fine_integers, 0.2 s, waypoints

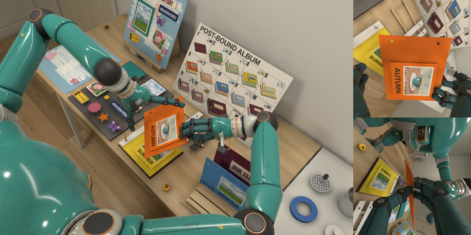R 456 -151 212, -54 76 -36, -29 23 93, 0, tips 0 -7 144, 12 6 146, -12 6 146. L 451 -39 201, 37 -37 -85, 60 -60 52, 126, tips 0 94 133, 12 -93 134, -12 -93 134. Base. Camera 46 -483 963, 46 41 -79, 67 -74 1
45638,-15070,21209,8409,-22202,-15837,0,0,-657,14392,1152,565,14596,-1152,599,14566,45121,-3893,20081,24191,9987,2798,12610,0,9373,13286,1152,-9319,13413,-1151,-9316,13433,0,0,0

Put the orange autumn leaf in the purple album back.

45626,-15084,21203,8355,-22176,-15908,20,0,2084,12504,1151,-1764,13241,-1151,-1693,13266,45454,-4268,19182,24166,9980,2797,12610,0,9391,13271,1151,-9350,13393,-1152,-9322,13425,-2,-45,-1
